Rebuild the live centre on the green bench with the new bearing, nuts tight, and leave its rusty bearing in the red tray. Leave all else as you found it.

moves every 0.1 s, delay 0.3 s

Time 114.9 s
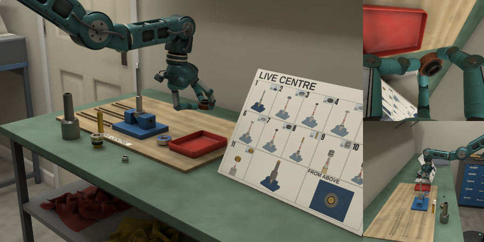C519 R513604589549585521578447533037t500486636i529517653m471517653e444542546

R500525501e500523500
R500527500e500523500
R500526500e500522500
R500522500e500522500
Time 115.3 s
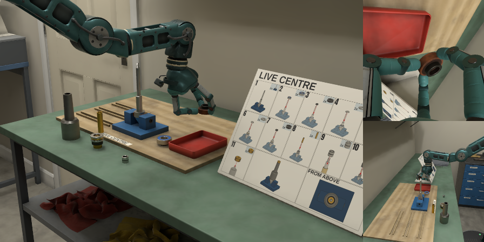C519 R513610589549585521578447533037t500486636i529517653m471517653e444549546

R500520500e500523500
R499515500e499524499
R499508500e499516499
R500502500
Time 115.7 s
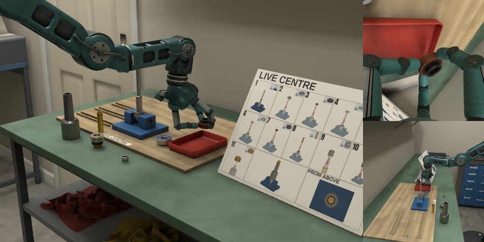C519 R513621589549585521578447533037t500486636i529517653m471517653e444558546

hold
hold
hold
R499506499
